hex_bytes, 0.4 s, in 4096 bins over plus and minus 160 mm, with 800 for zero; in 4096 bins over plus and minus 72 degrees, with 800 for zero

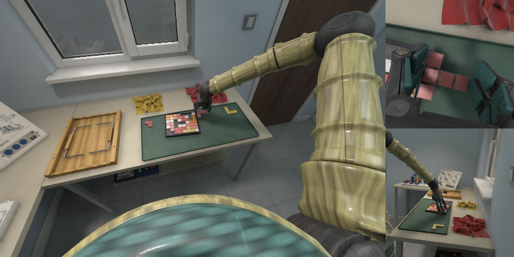R 61 631 737, -5 91 42, 99 0 12, 73. Camera 701, 0 75 66, 100 0 0

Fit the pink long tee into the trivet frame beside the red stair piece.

66435375B8087FA7E66EE
